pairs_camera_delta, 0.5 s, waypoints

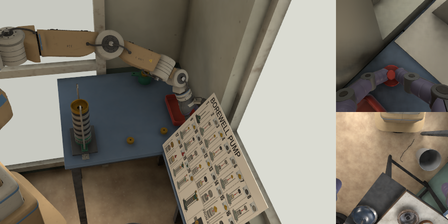R -457 104 693, -12 66 75, 64 -52 56, 126, tips 0 -74 146, 0 74 147. L 118 59 1378, 38 78 49, -48 62 -62, 5, tips 0 11 145, 0 -10 146. Base. Camera 1080, 11 -66 -75

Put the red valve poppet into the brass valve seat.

R: position x=+0 y=+0 z=+0 | L: position x=-18 y=-108 z=-128 rotation rx=+0.5 ry=-2.4 rz=-2.5 grip=-5 thumb thumb_x=+0 thumb_y=-8 thumb_z=-3 index index_x=+0 index_y=+11 index_z=-5 | base forward=+0 left=+0 turn_left=+0.0
